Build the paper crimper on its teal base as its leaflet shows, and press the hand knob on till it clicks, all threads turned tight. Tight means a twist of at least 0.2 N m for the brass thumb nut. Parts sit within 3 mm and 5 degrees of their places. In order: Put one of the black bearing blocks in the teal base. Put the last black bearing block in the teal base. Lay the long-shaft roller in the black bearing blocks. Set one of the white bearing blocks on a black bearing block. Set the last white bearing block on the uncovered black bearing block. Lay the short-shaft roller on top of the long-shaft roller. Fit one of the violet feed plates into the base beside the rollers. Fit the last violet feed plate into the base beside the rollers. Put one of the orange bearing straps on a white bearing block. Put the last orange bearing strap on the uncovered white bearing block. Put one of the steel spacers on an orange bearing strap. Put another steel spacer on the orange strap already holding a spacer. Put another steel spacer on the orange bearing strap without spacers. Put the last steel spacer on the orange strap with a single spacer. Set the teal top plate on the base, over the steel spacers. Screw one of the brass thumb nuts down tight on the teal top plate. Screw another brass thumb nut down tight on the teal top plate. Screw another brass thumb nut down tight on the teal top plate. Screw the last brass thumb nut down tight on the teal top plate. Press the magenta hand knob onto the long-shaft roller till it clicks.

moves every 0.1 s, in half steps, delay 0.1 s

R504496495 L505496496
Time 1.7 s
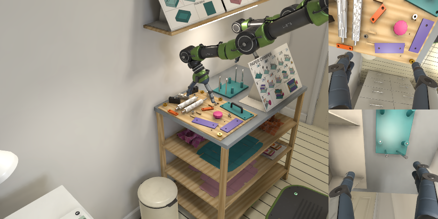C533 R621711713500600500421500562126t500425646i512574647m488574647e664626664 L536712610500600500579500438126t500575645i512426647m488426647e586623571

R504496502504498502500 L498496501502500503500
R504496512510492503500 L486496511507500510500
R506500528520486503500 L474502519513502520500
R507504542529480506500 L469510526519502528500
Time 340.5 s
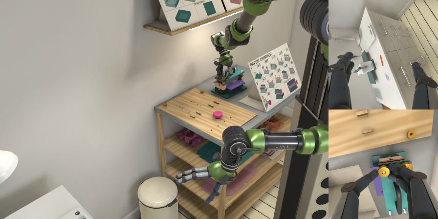C533 R580720680498600504447496585018t500482645i512519646m488516646e580631614 L514704437424564499564576501126t500575645i512426647m488426647e632651439

R497496497500594500500t500507498i500496499m500497499
R498496499499594502500t500509497i500495498m500496499
R498496499500596503500
R497496500502600501500t500510496i500494498m500494498
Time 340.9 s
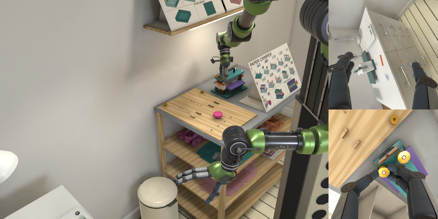C533 R579720680501600504500496600016t500483644i512517646m488515645e583628616 L514704437424564499564576501126t500575645i512426647m488426647e632651439

R497496500502606501500t500511495i500493497
R499496502502614501500t500512495i500492497m500493497
R499496502502622501500t500513495i500490497m500491497
R500496503502628501500
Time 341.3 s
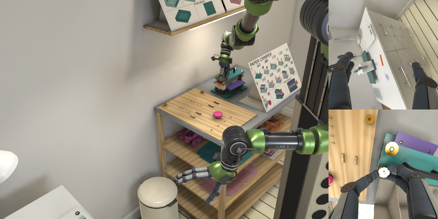C533 R579720680503600503557496582015t500484644i512517645m488514645e587633612 L514704437424564499564576501126t500575645i512426647m488426647e632651439

R499496504502632501500
R500496503502632501500i500491497
R500496503502634501500
R502496504503634500500
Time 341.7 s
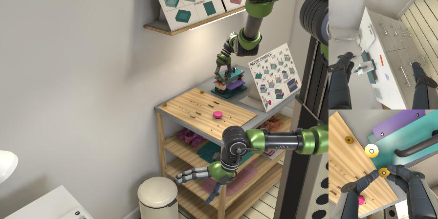C533 R579720680505600500598495522014t500484644i512516645m488514645e589642601 L514704437424564499564576501126t500575645i512426647m488426647e632651439

R502496504503634500500
R503498503503634500500
R503498500503628500500
R501498498500492500500
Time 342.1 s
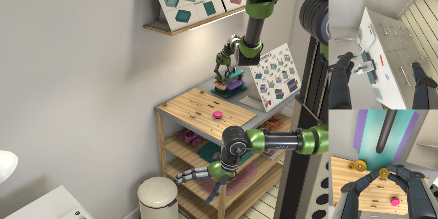C533 R579720681504600496585494448015t500483644i512516645m488516646e589648589 L514704437424565499565576501126t500575645i512426647m488426647e632651439

Ri500494498m500486495
hold
hold
hold
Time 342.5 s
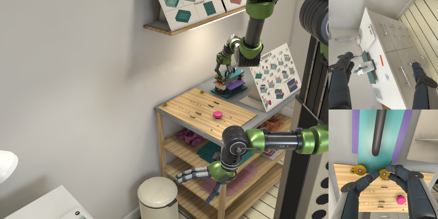C533 R579720681504600496584494447014t500484644i512513645m488517646e589648589 L514704438424564499564576501126t500575645i512426647m488426647e631651439

R499498492502480501500t500511496i500497499m500488496
R499496489503462503500t500505498i500499499m500495498
R499496489502432501500t500499500i500500499m500501500
R501496490502408501500t500498500i500501500m500502500
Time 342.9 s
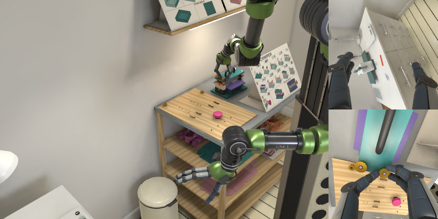C533 R579720681504600497588495454015t500483644i512514645m488517646e589648589 L514704437424564499564576501126t500575645i512426647m488426647e632651439

R499496492499390502500t500497500i500501500m500504500
R501498493499384502500
R500498494499382502500
R500498494499382502500
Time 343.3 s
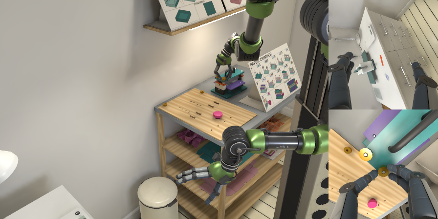C533 R579720680505600501599495512021t500480644i512517646m488519646e590644597 L514704437424564499564576501126t500575645i512426647m488426647e632651439

R498496496499382502500t500501500i500499499
R500496494497388500500i500498499
R498498496497420500500
R500502497i500498499
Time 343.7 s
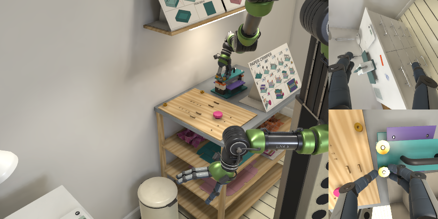C533 R579720680503600504575495566022t500480644i512518645m488520646e588636608 L514704437424564499564576501126t500575645i512426647m488426647e632651439

Ri500497499
R501500496500496500500
hold
hold
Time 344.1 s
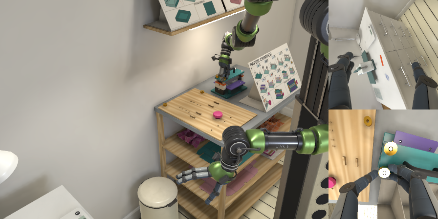C533 R579720680502600503555496583021t500481644i512518645m488520646e587633612 L514704437424564499564576501126t500575645i512426647m488426647e632651439

Ri500496499
hold
R500498497500502500500t500502501i500502501m500496500
R498498499500504500500i500503501
R500500500500506500500t500503501i500503501
Rt500504501m500501501
